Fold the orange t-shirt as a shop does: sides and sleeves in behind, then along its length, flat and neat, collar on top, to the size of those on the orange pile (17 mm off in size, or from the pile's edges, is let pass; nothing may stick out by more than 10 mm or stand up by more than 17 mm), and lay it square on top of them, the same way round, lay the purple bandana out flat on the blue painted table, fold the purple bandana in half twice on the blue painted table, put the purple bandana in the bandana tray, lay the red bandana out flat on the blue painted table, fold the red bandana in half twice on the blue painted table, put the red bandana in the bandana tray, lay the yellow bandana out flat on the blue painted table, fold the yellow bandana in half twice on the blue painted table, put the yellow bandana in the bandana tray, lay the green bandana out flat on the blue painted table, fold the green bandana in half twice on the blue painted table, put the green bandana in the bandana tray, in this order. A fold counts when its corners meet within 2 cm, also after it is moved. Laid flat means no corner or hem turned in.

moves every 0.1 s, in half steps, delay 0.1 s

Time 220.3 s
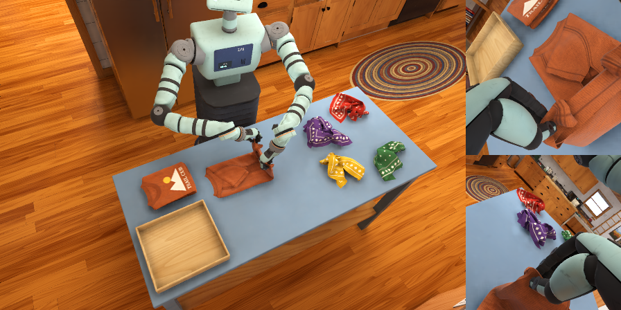C556 R523788462524596511591473532001t513535603i514549604m504548605e423752467 L538788430527596508583473549001t513464602i514450604m503451604e576738503

hold
hold
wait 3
R502496504
hold
L503496506
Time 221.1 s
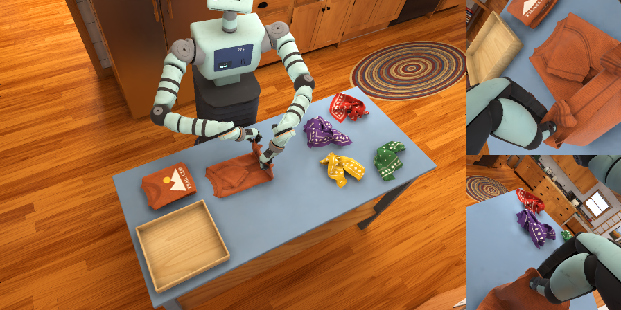C556 R523787462524596511591473532001t513535603i513549604m503548605e423752467 L538788430528596508583472549001t513464602i514450604m503451604e575737503

hold
L500498504
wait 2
R502498504 L502496504
R504498503 L505496505 B500499500
R507498505i503483493 L505496505 B501497500
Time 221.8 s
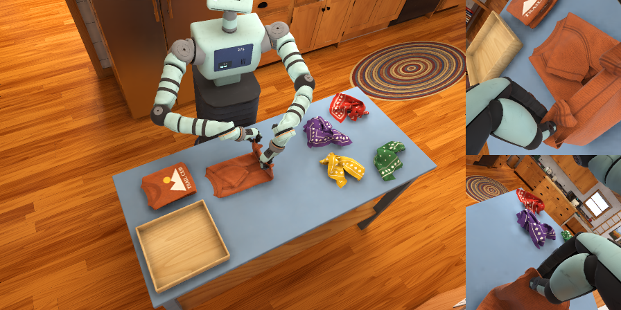C556 R524788462524596511591473532001t513535603i514549604m503548605e423752467 L538788430528596508583472549001t513464602i514450604m503451604e576737503

R507496507 L507496507 B501496499
R507496505 L509498507 B501495499
R509498507t502523489 L511498509 B501495499
R513498510 L513496510 B501494499
R516496512m500491496 L518496512502498500500 B501493499
